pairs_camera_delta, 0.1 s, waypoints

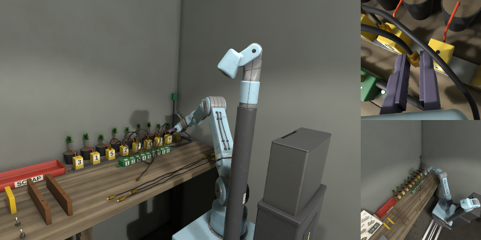R -62 69 1452, -86 42 29, 21 -22 95, 13. Base. Camera 510, 5 -97 -23

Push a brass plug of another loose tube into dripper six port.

position x=-9 y=+2 z=+2 rotation rx=+0.1 ry=-0.1 rz=+0.2 grip=-13 | base forward=+0 left=+0 turn_left=+0.0
